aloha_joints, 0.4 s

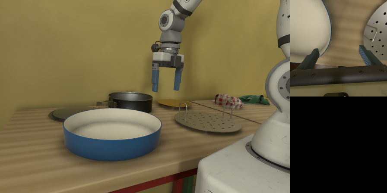R joints -3 5 129 0 46 4, 427 17 170, 0 0 -100, -2 -100 0, 98. Torso joints 518. Camera -12 479 249, 76 -63 -18, -63 -77 6
[-0.046, 0.093, 2.243, 0.000, 0.805, 0.065, 0.89, 0.518]

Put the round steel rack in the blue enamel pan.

[0.178, 0.146, 2.279, -0.001, 0.724, -0.014, 0.36, 0.518]
